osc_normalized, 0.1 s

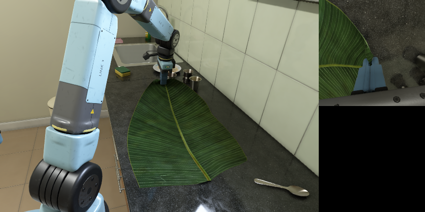R 584 498 1019, 1 16 -99, 7 98 16, 4. Camera 253 -452 1483, 27 81 -52, 95 -30 4

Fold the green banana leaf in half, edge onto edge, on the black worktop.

[-0.002, -0.066, 0.139, 0.097, -0.001, -0.003, 0.86]
